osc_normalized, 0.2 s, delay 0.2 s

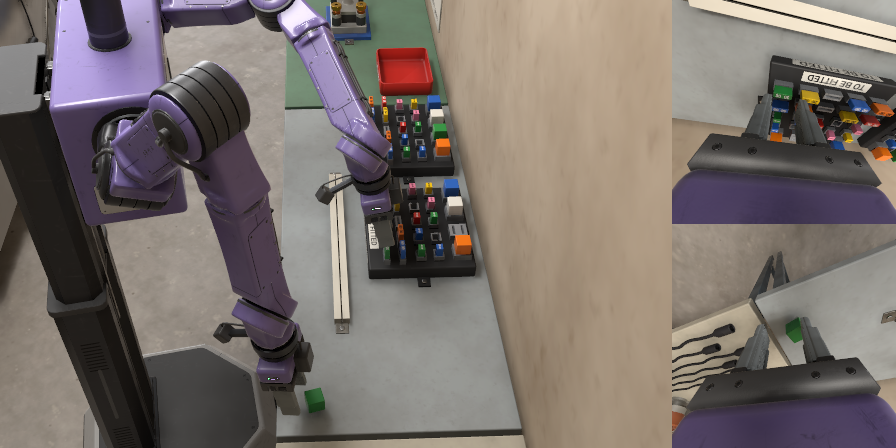R 250 -449 924, 14 -6 -99, 35 94 0, 46. L 475 -164 960, 20 -4 -98, 18 98 0, 35. Base. Camera 176 -1152 1987, 15 70 -70, 98 -21 -1

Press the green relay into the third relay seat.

[0.012, -0.004, 0.007, -0.002, -0.008, -0.233, 0.03, -0.191, 0.172, 0.089, 0.020, 0.093, -0.002, -0.27, 0.000, 0.000, 0.000]
